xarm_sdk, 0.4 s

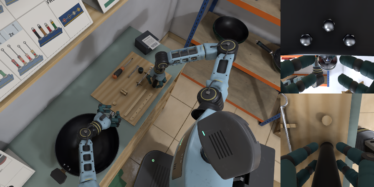R 328 -414 62, 0 -1 -100, -97 23 0, 30, tips 19 -23 131, 19 23 131, -19 23 131, -19 -23 131. L 465 -136 114, -24 -89 -37, 97 -26 0, 34, tips 19 25 110, 19 -25 110, -19 -25 110, -19 25 110. Base. Camera 275 225 1090, 9 -46 -88, -93 -36 9
right.set_servo_cartesian([328.5, -414.0, 61.9, 179.8, -0.4, -103.5])
right.set_gripper_position(225)
right.move_thumb(18.6, -22.8, 131.3)
right.move_index(18.6, 23.0, 131.0)
right.move_middle(-18.6, 23.1, 131.0)
right.move_ring(-18.6, -22.8, 131.0)
left.set_servo_cartesian([464.9, -135.5, 114.0, -179.8, 68.0, 75.0])
left.set_gripper_position(262)
left.move_thumb(18.6, 25.3, 109.9)
left.move_index(18.6, -25.3, 109.7)
left.move_middle(-18.6, -25.3, 109.9)
left.move_ring(-18.6, 25.3, 109.6)
base.move(0.0, 0.0, 0.0)

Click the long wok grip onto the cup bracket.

right.set_servo_cartesian([329.1, -414.2, 61.3, 179.9, -0.4, -103.5])
right.set_gripper_position(151)
right.move_thumb(18.6, -17.8, 131.2)
right.move_index(18.6, 18.0, 131.0)
right.move_middle(-18.6, 18.1, 131.0)
right.move_ring(-18.6, -17.8, 131.0)
left.set_servo_cartesian([465.0, -135.5, 114.0, -179.8, 68.0, 75.0])
left.set_gripper_position(203)
left.move_thumb(18.6, 21.3, 108.9)
left.move_index(18.6, -21.3, 108.7)
left.move_middle(-18.6, -21.4, 108.9)
left.move_ring(-18.6, 21.3, 108.6)
